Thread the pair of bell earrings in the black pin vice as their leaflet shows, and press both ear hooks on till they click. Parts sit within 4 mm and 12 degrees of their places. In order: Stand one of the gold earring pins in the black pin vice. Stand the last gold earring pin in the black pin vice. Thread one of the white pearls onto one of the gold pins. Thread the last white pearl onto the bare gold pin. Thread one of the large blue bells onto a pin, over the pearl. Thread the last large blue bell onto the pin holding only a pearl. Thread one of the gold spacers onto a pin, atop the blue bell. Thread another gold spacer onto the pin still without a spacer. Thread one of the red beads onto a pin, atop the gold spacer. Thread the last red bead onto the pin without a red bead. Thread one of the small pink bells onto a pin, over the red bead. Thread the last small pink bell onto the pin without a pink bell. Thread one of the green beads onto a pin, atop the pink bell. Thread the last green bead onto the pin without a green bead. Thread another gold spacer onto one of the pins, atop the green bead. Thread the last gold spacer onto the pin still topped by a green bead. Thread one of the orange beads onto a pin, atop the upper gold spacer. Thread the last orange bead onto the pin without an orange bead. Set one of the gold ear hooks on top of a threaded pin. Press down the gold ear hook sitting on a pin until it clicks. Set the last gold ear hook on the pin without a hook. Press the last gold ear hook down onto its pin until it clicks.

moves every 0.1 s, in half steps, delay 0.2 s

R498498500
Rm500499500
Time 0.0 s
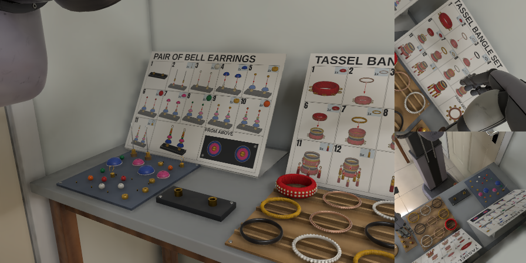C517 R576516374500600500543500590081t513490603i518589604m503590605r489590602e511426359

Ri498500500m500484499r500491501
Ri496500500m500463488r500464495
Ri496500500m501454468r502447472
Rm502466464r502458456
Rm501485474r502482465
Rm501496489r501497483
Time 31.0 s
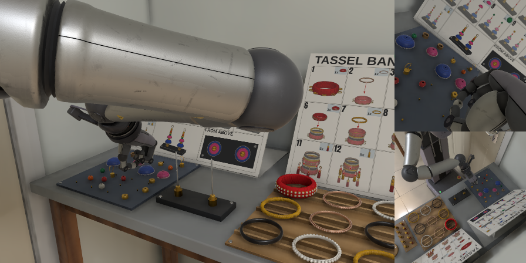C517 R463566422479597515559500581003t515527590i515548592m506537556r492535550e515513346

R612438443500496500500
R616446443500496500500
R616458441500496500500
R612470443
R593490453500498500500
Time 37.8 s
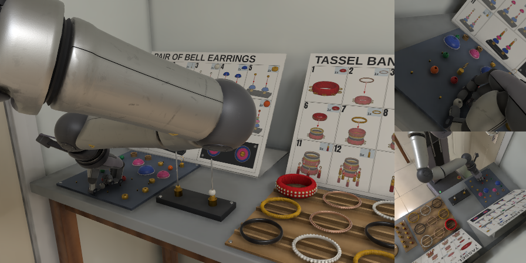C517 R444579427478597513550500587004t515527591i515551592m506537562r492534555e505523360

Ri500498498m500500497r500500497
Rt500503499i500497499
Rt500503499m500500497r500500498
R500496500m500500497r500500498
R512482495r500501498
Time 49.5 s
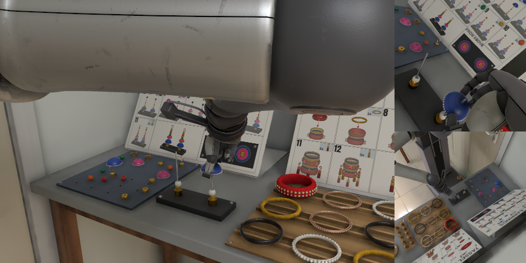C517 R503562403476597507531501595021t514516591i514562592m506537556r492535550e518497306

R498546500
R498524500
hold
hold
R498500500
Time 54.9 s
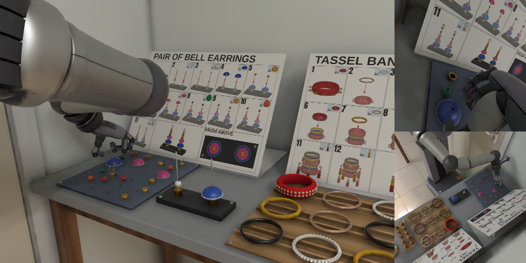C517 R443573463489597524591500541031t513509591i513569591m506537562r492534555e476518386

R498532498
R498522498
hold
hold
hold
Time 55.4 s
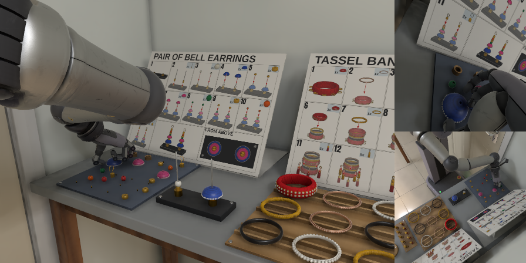C517 R443578463489597524591500540031t513509591i513569591m506537562r492534555e474521386

hold
Rt500503499i500496500
Rt500505499i500495500
Rt500505500
Rt501504500i501495500
Rt501503500i501495500
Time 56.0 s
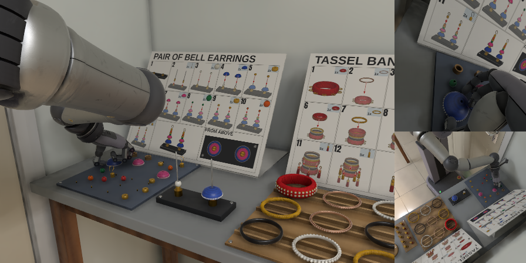C517 R443579462489597524591500541026t513513590i513565591m506537562r492534555e474521386

Ri501495500
Rt500502500i500495500
Rt500499500i500499500
Rt500501500i500498499m500500498r500500498
R500498498t500502499m500500497
R505488492t500504499i501496499r500500498
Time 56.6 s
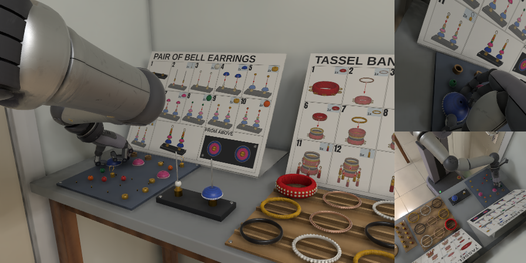C517 R443579462489597524591500541021t514515591i514560592m506537562r492534555e474521386

R515476481m500500497r500500498
R529464466500498500500r500500498
R543460453500496500500m500500498r500500498
R550460442500494500500m500500498r500501498
R553460438
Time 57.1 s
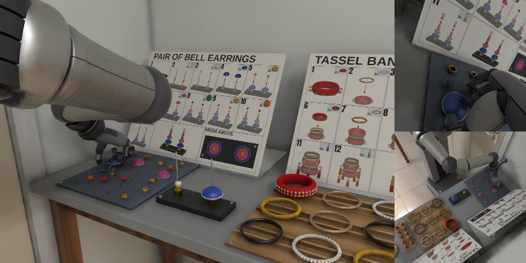C517 R444577461489597524591500541020t514516591i514561592m506537558r492534552e478520385

R555462436498494500500e578482450
R555460436e574484446
R555462436498494500500e570484443
R555462436e568480439
R555462436500494498500e563476437
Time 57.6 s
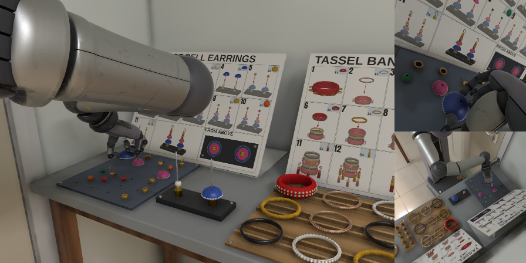C517 R456568449488597523590500544020t514516591i514561592m506537556r492535550e494516376

R553464436e561476433
R553464436500494500500e557476430
R553464436e554478424
R555464436500494500500
R555464436
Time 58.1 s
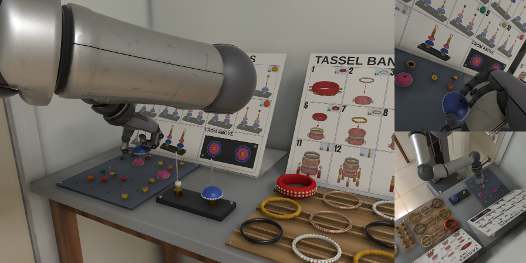C517 R467561436488597523588500547020t514516591i514561592m506537556r492535550e507512363

R555464436500494498500
R553466434
R551468436498496500500
R550470440498496500500
R540476451498496500500
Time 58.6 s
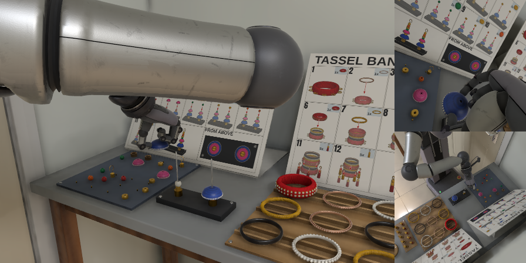C517 R478554423487597523586500550020t514516591i514561592m506537556r492535550e516506347

R531484462
R518490477
hold
hold
hold
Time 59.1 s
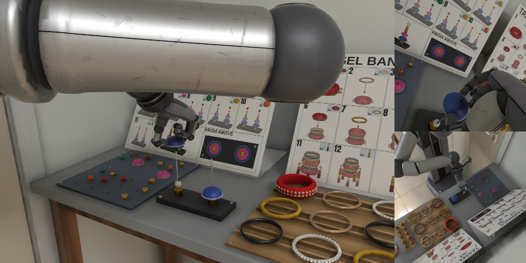C517 R486550414487597522585500552020t514516591i514561592m506537556r492535550e520502333

hold
R498516500
R498532498
R498540498
R498538498e500518496
R498536498e498520498
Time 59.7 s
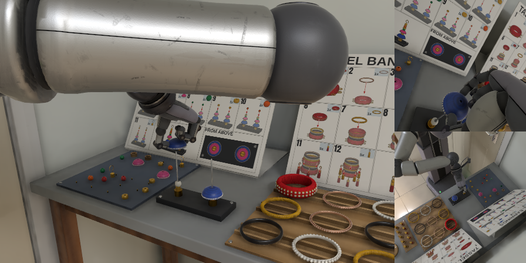C517 R487551413487597521585500552020t514516591i514561592m506537556r492535550e520502332

R496538500
R498552500
R498568500
R498574500
R498568500
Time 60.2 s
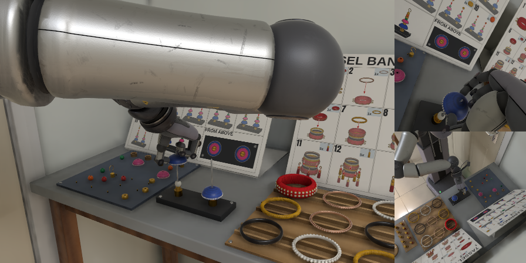C517 R487560413487597521585500552020t514516591i514561592m506537556r492535550e519506332

R498546500
hold
hold
hold
hold
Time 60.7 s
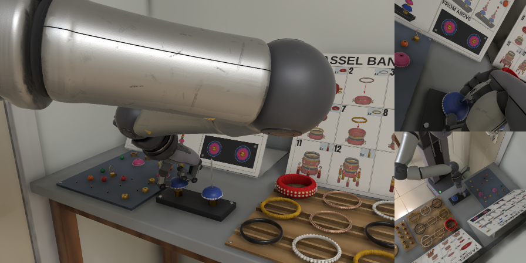C517 R487572413487597521585500552020t514516591i514561592m506537556r492535550e518510334

hold
hold
hold
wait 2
R496498500500498500500t500501499i500497499
Rt501500500i500499500
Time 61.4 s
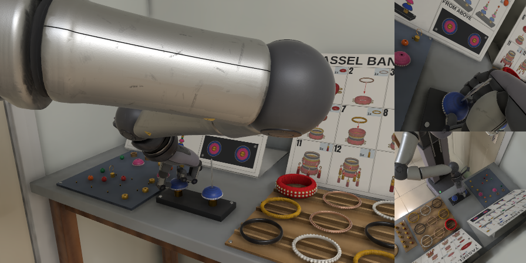C517 R487572413487597521585500552020t514516591i514561592m506537556r492535550e518510334

Rt500498500i500502500
R498500500t499497500i500503500
Rt498496500i500505500
R500496500t498495500i499507500m500500502r500499502
R498476500m500500504r500499504
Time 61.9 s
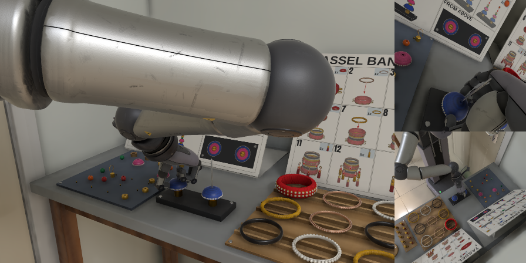C517 R486572413486597521585500553024t513514591i514563592m506537556r492535550e518510334

R498450500t500498500m500500505r500499504
R498424502r500500503e505478490
R494412502m499500503r500500502
R483424507498492498500
R467444515496482496500m500500501
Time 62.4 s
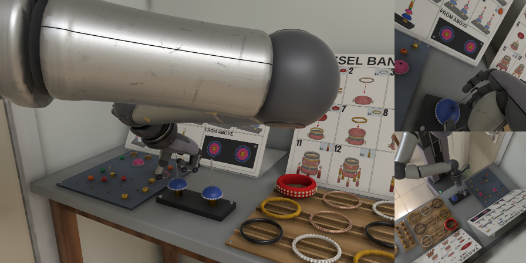C517 R487564413486597521585500553031t512510591i513569592m506537561r492534554e519508333

R450468524493470492500
R438486531491462491500
R430512533491458491500
R430534533491458491500
R440564529491464493500e482532550
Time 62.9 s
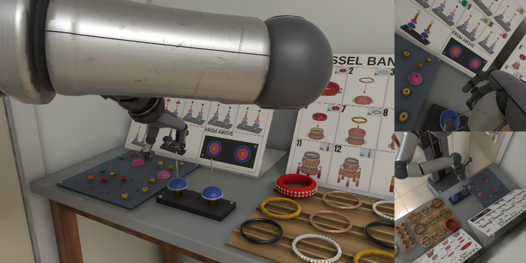C517 R480556416487598517577500563031t512510591i513569592m505537562r492534555e519505338

R453584522494470494500e481542538
R469584512
R482570505498490498500
R490544503
R496522500500498500500
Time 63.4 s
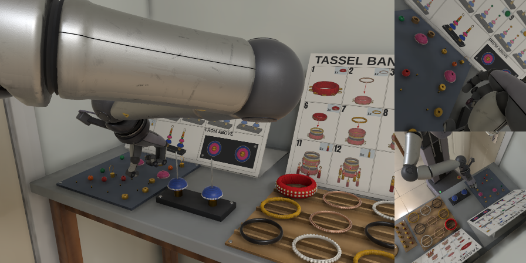C517 R469569421489599508560500580031t512510591i513569592m505537562r492534555e515510347

R496508500
hold
hold
hold
R498504500t501508500i500492500
R498508500t502511500i501489500
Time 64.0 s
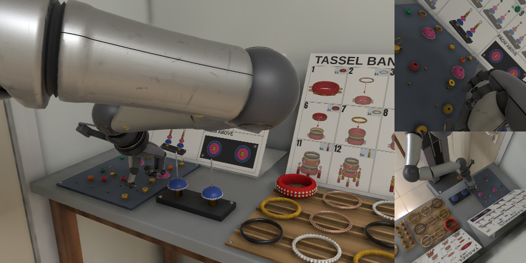C517 R469573421488599508559500581031t512510591i513569592m505537562r492534555e514512348

R498512500t502511500i501488500
R498514500t500500499i500499499
R498514500t500501499i500499499m500500498r500500498
R498516498i500498500m499500500r500500501
R498516498t500502500m500500501r500500501
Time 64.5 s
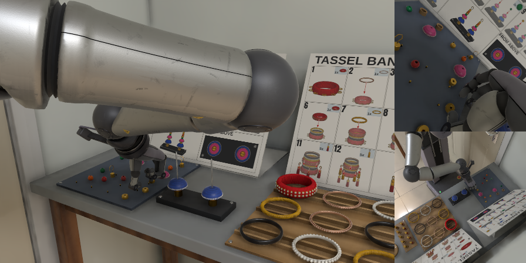C517 R469575421489599508559500581017t514519591i514559591m505537562r492534555e514513348

R498516500i500499500r500500501
R500514500t500503500i500497499m500500499r500500499
R500512500i500499500m499500500r500500499
R498508500t500501500i500498500m499500500
Rt501503499i501496499m500500498r500500498
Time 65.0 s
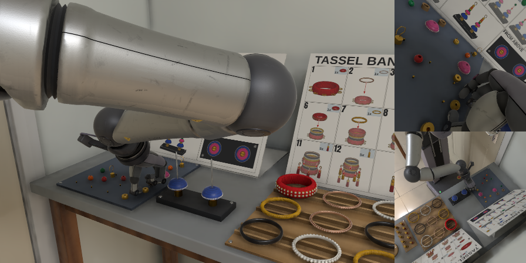C517 R469578421488599508559500581012t514522590i514556591m505537562r492534555e514514348

R498502500t501500500i500501500m500500501r500500501
Ri500501500
Rm500500502
hold
Rt500503500i500496500
Rt500504500
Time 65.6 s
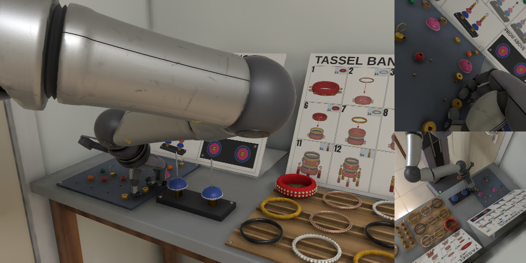C517 R469579421488599508559500581010t515523590i515555591m505536563r492534556e513515348

Ri500496500
Rt500503500i501495500
hold
Rt500499500i500499500
Rt500500499i500499499m500500499r500500499
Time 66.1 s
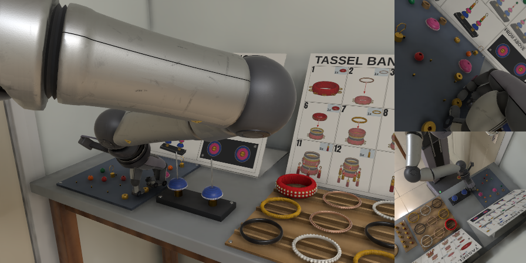C517 R469579421488599508559500581004t515527590i515551591m505536563r492534556e513515348

Rt500502498i500498498m501500497r500500497
Rt500502499
Rt500503499i500496499m500500497r500500498
R498494500m500500497r500500498
R498470500r500500498
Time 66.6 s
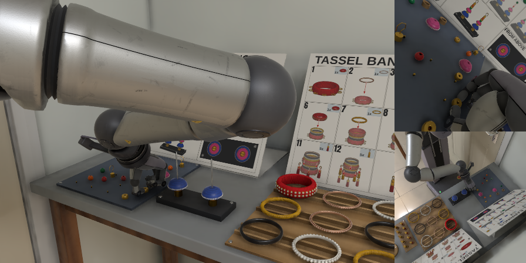C517 R469579421488599508559500581003t515527589i515549590m506536560r492534553e513515348

R502442498t500504499m500500497r500500498e509476491
R514408493t501504499r500500498e518460477
R529386484m500500498r500501498e525448458
R550380470500498500500t501504499i501497499m500501498e529440432
R571388459500496498500e531440403
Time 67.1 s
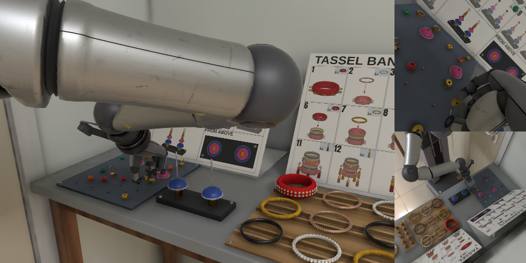C517 R470572421488599508559500581003t514527590i515549591m505536556r492534550e515512347

R592410447
R606432440500494500500
R613458435498494500500
R613478435
R596496445
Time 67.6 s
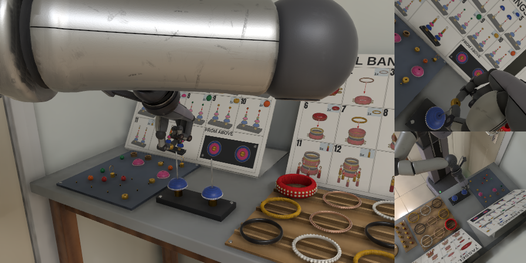C517 R484553413489599508557500582003t515528590i516549592m505537554r492535549e520501329

R575506458500498500500
R546508474
hold
hold
hold
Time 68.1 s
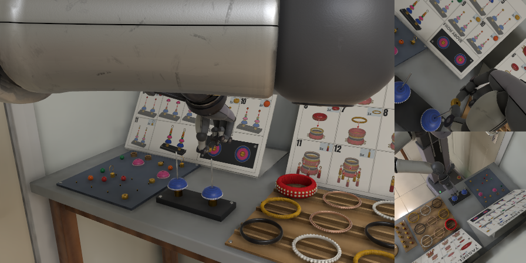C517 R503551403488599507555500584003t515528590i516549592m505537554r492535549e518497309

hold
R500510500
R500522498
R500530498
R500536500
R500552500
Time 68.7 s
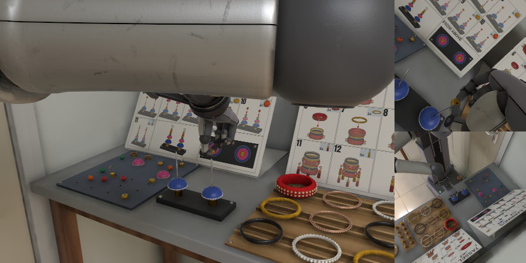C517 R504552402488599507555500584003t515528590i516549592m505537554r492535549e518497308

R498566500
R498572500
R498564500
R498544500
hold
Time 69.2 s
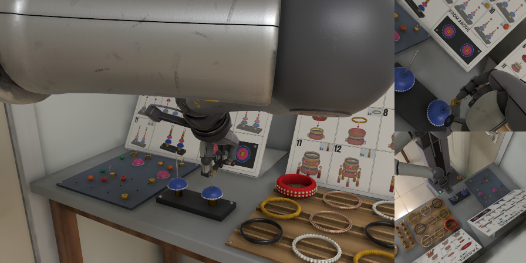C517 R504563402488599507555500584003t515528590i516549592m505537554r492535549e519499310

hold
hold
hold
hold
Rt501504499i500496498r500501499
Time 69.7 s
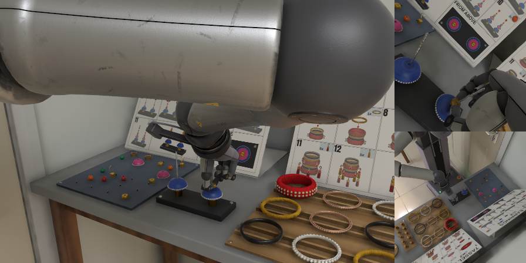C517 R504569402488599507555500584003t515528590i516549592m505537554r492535549e519500311

hold
Rt501502499i500497499
Rt500500499i501500500r500499501
Rt500499500i501501500
Rt500498500i500503500
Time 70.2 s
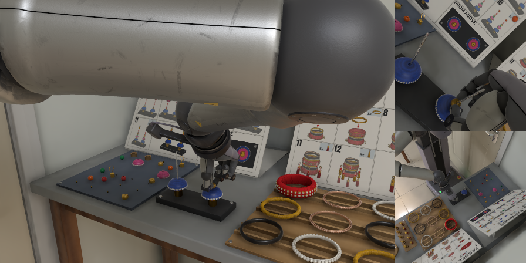C517 R504569402488599507555500584003t515528590i515549592m505537554r492536548e519500311

R498490500t500496500i500504500
R498466500t500495500i500504500
R498440502t499498500i499504500m500499503r500500502
R498420502m500500505r500499504
R484416503500502500500m500499506r500499505
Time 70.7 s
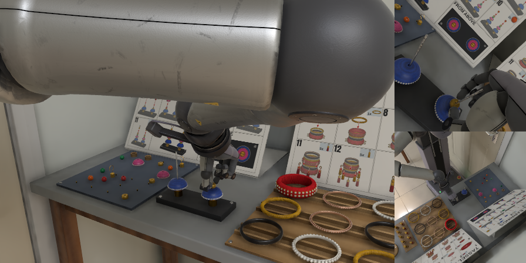C517 R504568402488599507555500584008t515524590i516552592m505537554r492535549e519500311

R457426511500510500500m500500505
R423446520500516500500r500500502e508504550
R394468528500524500500r500500501
R376490531500528500500m500500501r500500501
R368508534500532498500
